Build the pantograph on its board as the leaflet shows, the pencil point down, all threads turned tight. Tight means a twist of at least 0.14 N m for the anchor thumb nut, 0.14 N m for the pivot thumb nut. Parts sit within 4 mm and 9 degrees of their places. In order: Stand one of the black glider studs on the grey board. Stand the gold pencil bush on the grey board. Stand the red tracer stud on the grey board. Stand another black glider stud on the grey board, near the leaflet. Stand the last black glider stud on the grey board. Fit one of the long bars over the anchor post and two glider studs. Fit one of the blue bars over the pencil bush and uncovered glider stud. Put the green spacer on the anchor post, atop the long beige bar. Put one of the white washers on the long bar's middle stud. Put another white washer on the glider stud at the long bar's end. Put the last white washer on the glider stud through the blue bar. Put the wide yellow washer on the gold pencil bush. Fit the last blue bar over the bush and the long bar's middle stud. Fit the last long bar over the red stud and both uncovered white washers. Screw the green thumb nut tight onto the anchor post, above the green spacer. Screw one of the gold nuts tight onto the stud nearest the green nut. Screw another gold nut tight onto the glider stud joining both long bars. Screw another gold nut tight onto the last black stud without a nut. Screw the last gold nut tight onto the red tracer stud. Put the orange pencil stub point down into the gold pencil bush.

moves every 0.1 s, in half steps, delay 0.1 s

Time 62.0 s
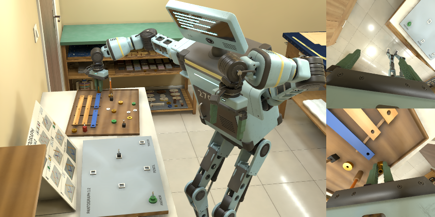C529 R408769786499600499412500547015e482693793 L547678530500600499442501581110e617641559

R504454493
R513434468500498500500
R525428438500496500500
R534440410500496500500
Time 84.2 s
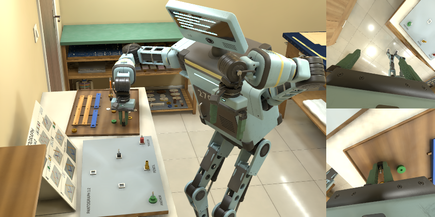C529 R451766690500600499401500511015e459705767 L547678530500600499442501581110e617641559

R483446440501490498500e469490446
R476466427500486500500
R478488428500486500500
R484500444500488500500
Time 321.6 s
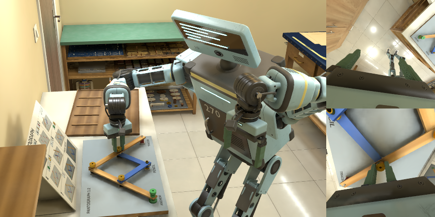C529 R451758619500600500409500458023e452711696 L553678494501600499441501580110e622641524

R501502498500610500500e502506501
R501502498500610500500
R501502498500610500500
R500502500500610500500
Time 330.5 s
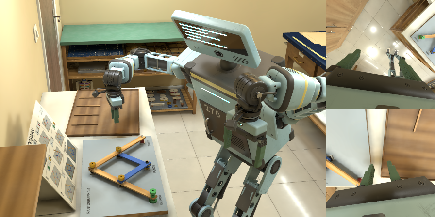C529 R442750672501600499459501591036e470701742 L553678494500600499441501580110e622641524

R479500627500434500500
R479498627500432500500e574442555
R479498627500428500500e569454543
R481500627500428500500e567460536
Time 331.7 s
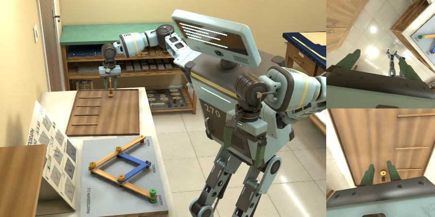C529 R428751755500600499404500472036e503678765 L553678494500600499441501580110e622641524

R486540585501466502500
R491550558501474502500
R494546530502484501500
R497534510500492500500
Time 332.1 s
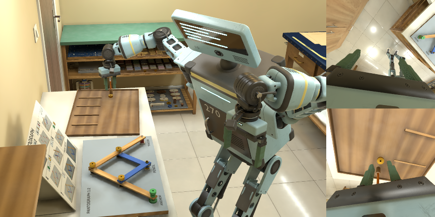C529 R426760771499600499413499451036e500682764 L553678494500600499441501580110e622641524

R498520499
hold
hold
hold
R502514501
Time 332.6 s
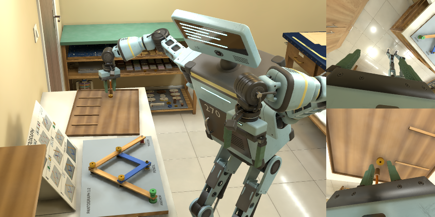C529 R425763772499600499414499449036e499683764 L553678494500600499441501580110e622641524

R502528501
R500534500
R498532499
R500524500
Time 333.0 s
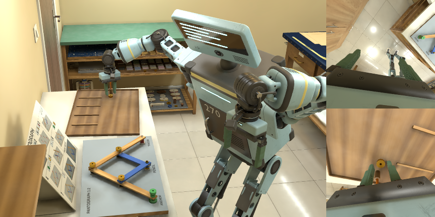C529 R426768772499600499414499449036e497684763 L553678494500600499441501580110e622641524

R500514500502500501500
R500508500
hold
hold
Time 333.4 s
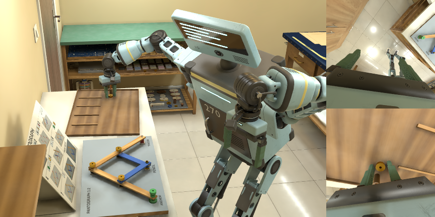C529 R425772772499600499414499449036e496685763 L553678494500600499441501580110e622641524

R500500500500500500480
hold
hold
hold
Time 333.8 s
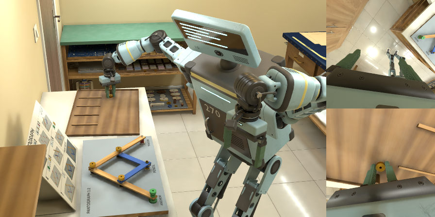C529 R426772772499600499414499449023e496685763 L553678494500600499441501580110e622641524

hold
hold
R501474498500496500500
R502446492500490500500e520492510
R509420475500480500500
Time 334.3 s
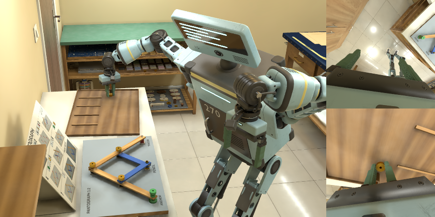C529 R425768771499600500415499447023e497685763 L553678494501600499441501580110e622641524

R517408451500470500500
R527414420501460498500
R536434396499452498500
R540456380498444499500
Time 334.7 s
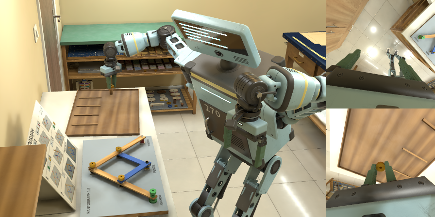C529 R429752761499600500427499431023e505679766 L553678494500600499441501580110e622641524

R542474373498438499500
R543488369499434498500e499504502
R546498367499430498500e486514498
R544500367498426499500e473516493
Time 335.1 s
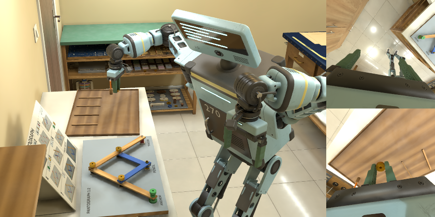C529 R438745735499600500465500406023e508677766 L553678494500600499441501580110e622641524

R543502369498424499500e458518487
R546500367498424499500e445524481
R545502369500426500500e431534473
R545502369501426498500
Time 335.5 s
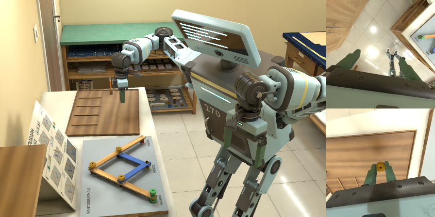C529 R450745703499600500527500404023e500681764 L553678494500600499441501580110e622641524

R545500369499428498500
R548502372499432498500
R548500372498436499500
R552500375498442499500
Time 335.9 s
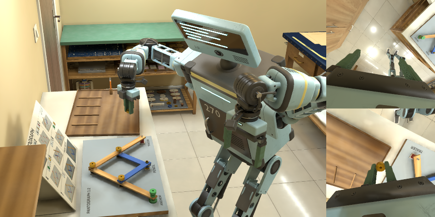C529 R460745675500600500573500431023e480691753 L553678494501600499441501580110e622641524

R554502382500448500500
R553504402500456500500e433544395
R551510427500462500500e454528415
R534518457498474499500
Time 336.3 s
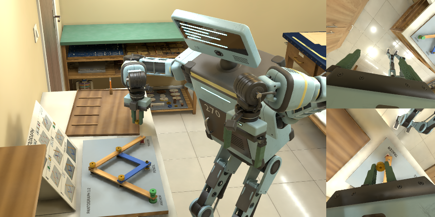C529 R470745653500600500591500459023e462704729 L553678494501600499441501580110e622641524

R518524480498484499500
R506518493
R501508498500498500500
hold
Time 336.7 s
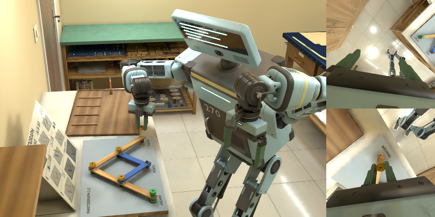C529 R475749647500600499596500473023e459708722 L553678494500600499441501580110e622641524

R500498500
R500502500
R500516500
R500532500
R500536500
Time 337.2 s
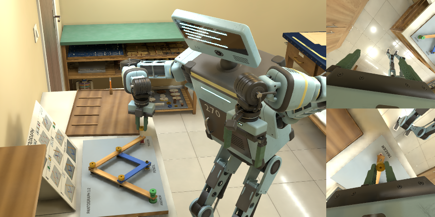C529 R475751647500600499596500473023e459708722 L553678494500600499441501580110e622641524

R500532500
R500524500
R500516500
R500508500
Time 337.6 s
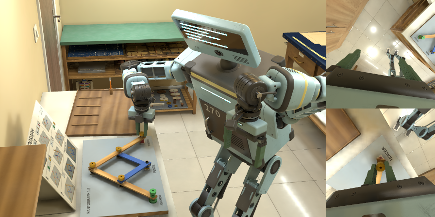C529 R475757647500600499596500473023e460711723 L553678494500600499441501580110e622641524

hold
hold
R500502500500546500500
R500502500501592498500
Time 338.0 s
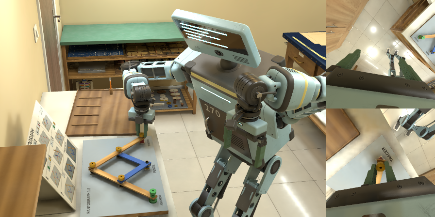C529 R475758647500600499595500469023e460711723 L553678494500600499441501580110e622641524

R500502500500608500500
R500502500500610500500
R500502500500612500500
R501502498500612500500e498502499
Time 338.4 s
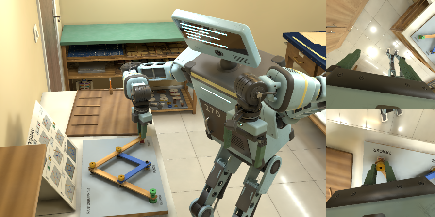C529 R475758647500600499553500415023e460713723 L553678494500600499441501580110e622641524

R501502498500612500500
R501502498498612499500
R501502498498612499500
R501502498498612499500
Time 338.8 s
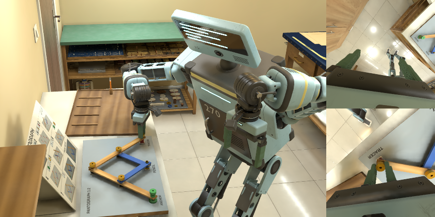C529 R475758647500600500463500407023e460714723 L553678494500600499441501580110e622641524

R501502498500612500500
R501502498500612500500
R501502498498612499500e502502501
R501502498498612499500
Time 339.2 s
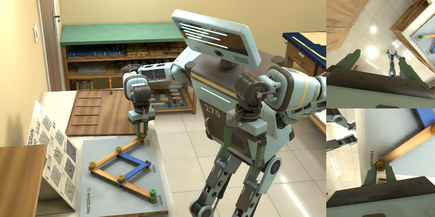C529 R475758647500600500410500455023e461716722 L553678494500600499441501580110e622641524

R499502498498612499500
R499502498500610500500
R499502498500612500500
R499502498498612501500
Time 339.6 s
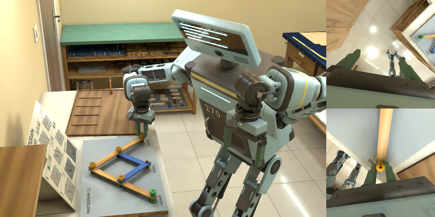C529 R475758647501600500411500545023e461717722 L553678494500600499441501580110e622641524

R499502498498612501500e501502502
R499502498499612502500
R499502498500612500500
R499502498498612499500
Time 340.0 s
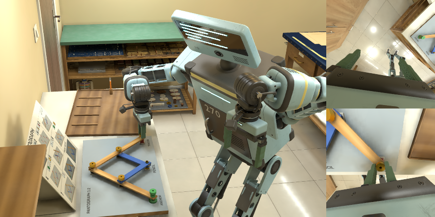C529 R475758647500600500474500596023e461718722 L554678494500600499441501580110e622641524

R499502498498612501500
R499502498499610502500
R499502498499610502500
R499502498500604500500e502504501
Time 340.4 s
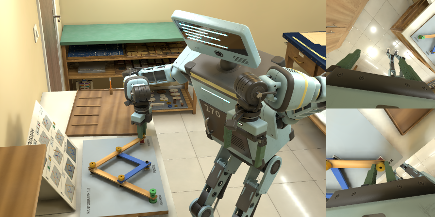C529 R475759647500600500553500585023e462720722 L554678494500600499441501580110e622641524

R498502499498566499500
R498502499498524501500
R501502498499504502500
hold
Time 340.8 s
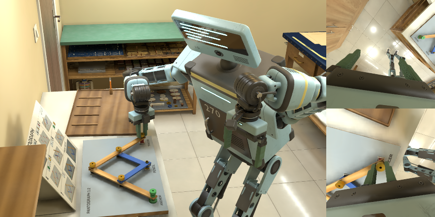C529 R475759647500600499582500558023e462720722 L553678494500600499441501580110e622641524

hold
R498502499498500499510
hold
hold
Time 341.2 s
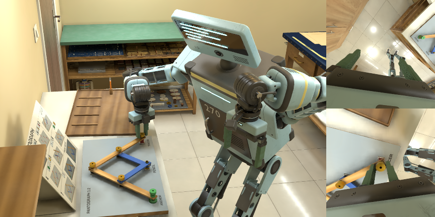C529 R475759647500600499582500557030e462721722 L553678494500600499441501580110e622641524

hold
R500500500500492500500
R500500500500452500500
R500500500500410500500
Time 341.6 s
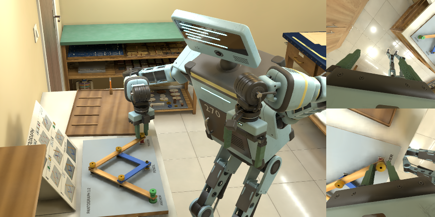C529 R475759647500600499578500563033e462721722 L553678494500600499441501580110e622641524

R500500500500392500500
R501500498500388500500
R501498498500388500500
R500500500500388500500
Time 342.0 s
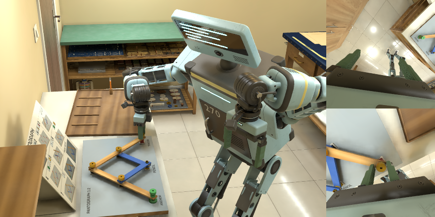C529 R475759647500600499509501600033e462719722 L553678494500600499441501580110e622641524

R499500502500388500500e497486503
R500500500500386500500
R500498500500386500500
R500500500500388500500
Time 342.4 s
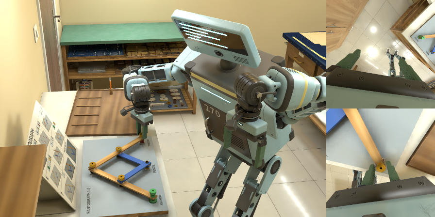C529 R475759647500600499431501573033e461717723 L553678494500600499441501580110e622641524

R500500500500388500500
R500500500500388500500
R500500500500386500500
R500500500500386500500
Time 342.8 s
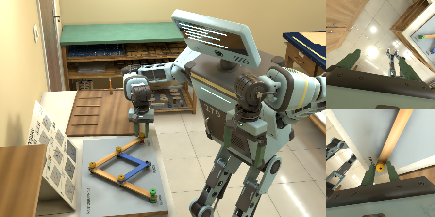C529 R475759647501600499400501497033e461716723 L553678494500600499441501580110e622641524

R500498500500388500500e496488501
R500498500500388500500
R500500500500386500500
R500500500500388500500
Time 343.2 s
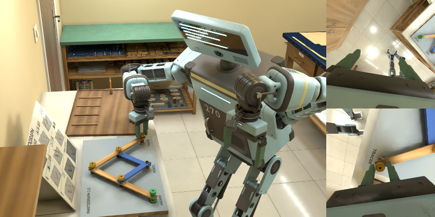C529 R475758647500600500436500423033e460714723 L553678494500600499441501580110e622641524

R500500500500388500500
R500500500500388500500
R500500500500386500500
R500498500500386500500e498490506
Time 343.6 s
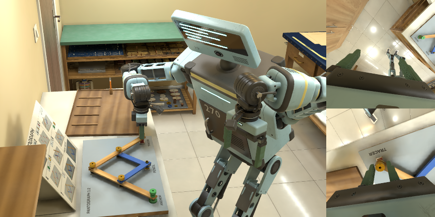C529 R475758647500600500515500401033e460714723 L553678494500600499441501580110e622641524

R500498500500388500500
R500500500500388500500
R500502500500386500500
R500500500498394499500
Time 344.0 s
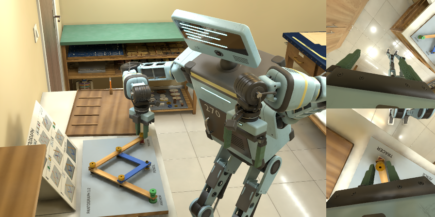C529 R475758647500600500578500437033e460712723 L553678494500600499441501580110e622641524

R500498500498434499500
hold
R500500500
hold
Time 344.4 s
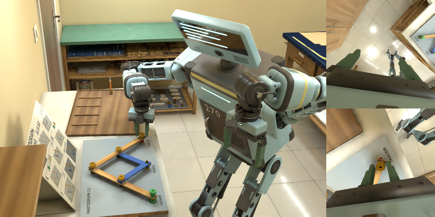C529 R475758647500600499599500483033e460712723 L553678494500600499441501580110e622641524

R500500500502500501482
hold
R500500500500500500500
hold
R500500500500508500500
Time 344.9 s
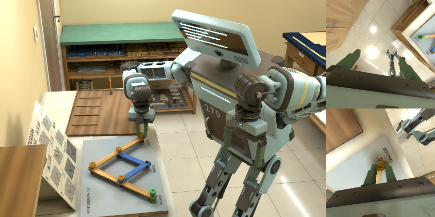C529 R475758647500600499599500483023e460712723 L553678494500600499441501580110e622641524

R500500500500546500500e498494499
R500502500500588500490
R500502500500606500500
R500502500500610500500
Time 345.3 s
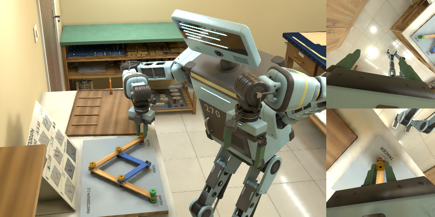C529 R475758647500600499587500451023e460711723 L553678494500600499441501580110e622641524

R500502500500612500500
R501502498498612499500
R501502498498610499500
R502502499500610500500
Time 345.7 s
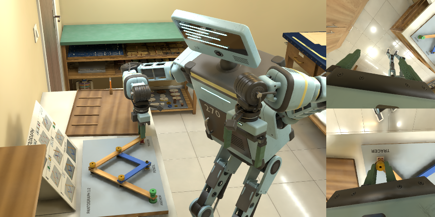C529 R475758647500600500523500403023e460713723 L553678494500600499441501580110e622641524

R501502498500610500500e500502500
R501502498498610499500
R501502498498610499500
R501502496498612499500
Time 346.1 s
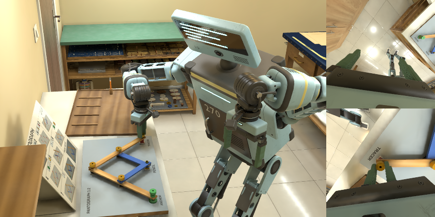C529 R475758647500600500444500417023e460714723 L553678494500600499441501580110e622641524

R501502496498612499500
R501502496498610499500
R501502496499610502500
R499502496499610502500e499502496
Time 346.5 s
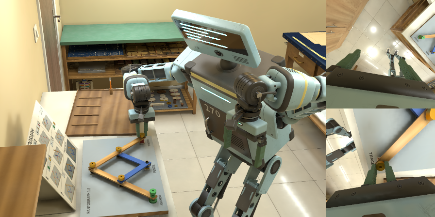C529 R475758648501600500401501485023e461716723 L553678494500600499441501580110e622641524

R499502496498610499500
R499502498498612499500
R499502498498612501500
R499502498498610501500
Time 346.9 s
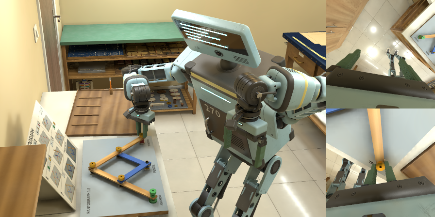C529 R475758647501600500422501563023e461717722 L553678494500600499441501580110e622641524

R499502498499610502500
R499502498499612502500
R499502498499612502500
R498502499499610502500e501502502
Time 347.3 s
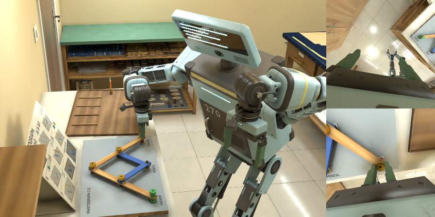C529 R475758647501600500494500600023e462719722 L554678494500600499441501580110e622641524

R498502499500610500500
R498502499500604500500
R498502499499566502500
R498502499499524502500
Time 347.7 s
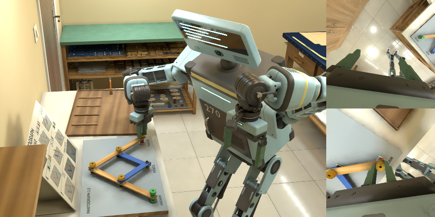C529 R475758647501600500561500579023e462720722 L554678494500600499441501580110e622641524

hold
hold
R498502499500498500510
hold
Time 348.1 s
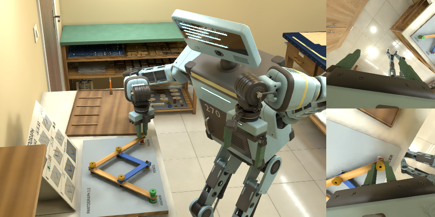C529 R475758647501600499576500565023e462720722 L554678494500600499441501580110e622641524

hold
hold
R502500501500492500500
R500500500500454500500
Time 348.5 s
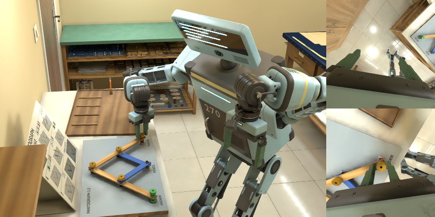C529 R475759647501600499575500566033e462720722 L553678494500600499441501580110e622641524

R500500500500412500500
R500500500500392500500
R500498500500388500500
R500498500500386500500
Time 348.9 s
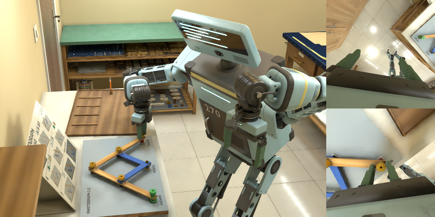C529 R475759647500600500530500595033e462720722 L553678494500600499441501580110e622641524

R500500500500386500500e495484503
R500502500500386500500
R500500500500388500500
R500500500500388500500
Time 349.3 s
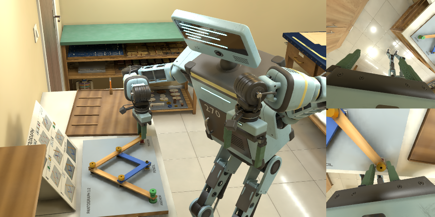C529 R475759647500600500448500585033e461717722 L553678494500600499441501580110e622641524

R500500500500388500500
R500500500500388500500
R500500500500386500500
R500500500500386500500
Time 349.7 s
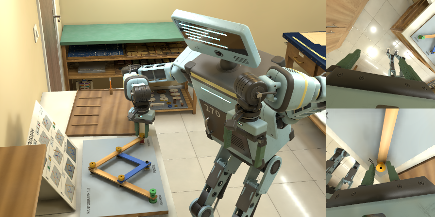C529 R475759647500600499402500518033e461716723 L553678494500600499441501580110e622641524

R500500500500388500500
R500500500500388500500
R500500500500388500500
R500500500500388500500e496488499
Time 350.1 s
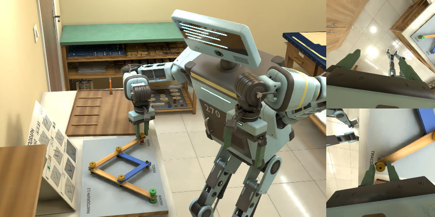C529 R475759647500600499415500447033e461715723 L553678494500600499441501580110e622641524

R498500499500388500500
R500500500500386500500
R500500500500386500500
R500500500500388500500
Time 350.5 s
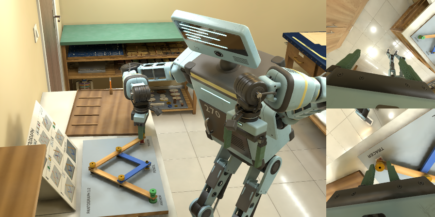C529 R475759647500600499494499400033e460713723 L553678494500600499441501580110e622641524

R500500500500388500500
R500500500500386500500
R500500500500386500500e499488504
R500500500500388500500
